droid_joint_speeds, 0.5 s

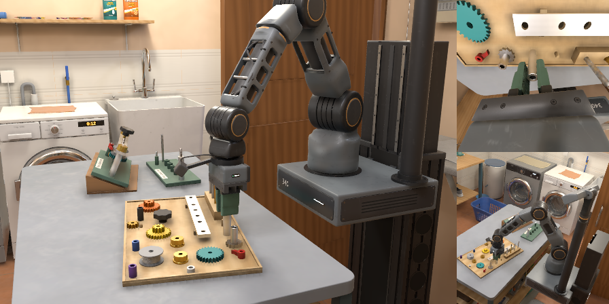R joints -23 27 114 0 38 23, 442 160 72, 0 0 -100, -1 -100 0, 17. Torso joints 537. Base. Camera 804 1060 439, -36 -90 -24, -93 38 0

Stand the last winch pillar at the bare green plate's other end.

[0.05, -0.26, -0.02, 0.00, 0.28, -0.05, 1.00, 0.000, 0.000, 0.000, 0.000]
